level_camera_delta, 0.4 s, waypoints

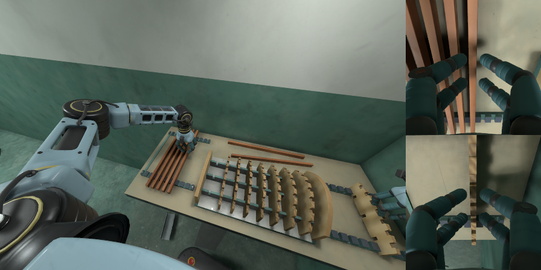R 634 518 152, 0 100 -1, 96 0 -29, 15, tips 19 -15 131, 19 16 132, -19 15 131, -19 -16 131. L -85 560 464, 0 100 0, 96 -1 -29, 15, tips 19 15 131, 19 -16 131, -19 -16 131, -19 16 131. Base. Camera 619, 0 70 71, 100 0 0

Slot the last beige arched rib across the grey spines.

R500522500501500500485t500506500i500492500m500494500r500507500 L500500500500500500499i500500500m500500500r500500500 B500500500
